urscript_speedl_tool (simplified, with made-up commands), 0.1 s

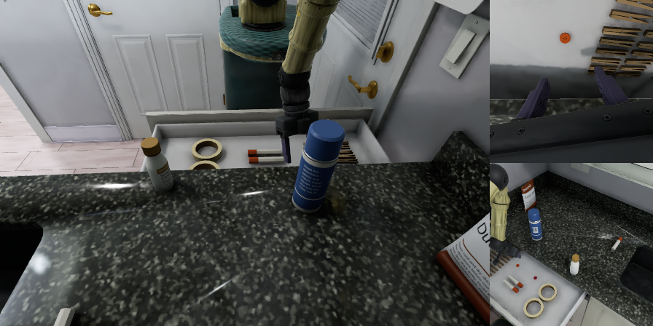R 160 500 537, 15 93 -34, 92 0 40, 66. Camera 1411, 0 70 71, 100 -1 0

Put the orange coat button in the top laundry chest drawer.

speedl(in_tool([-0.037, 0.002, -0.135, 0.00, 0.21, 0.00]), a=5)
rq_move(32)
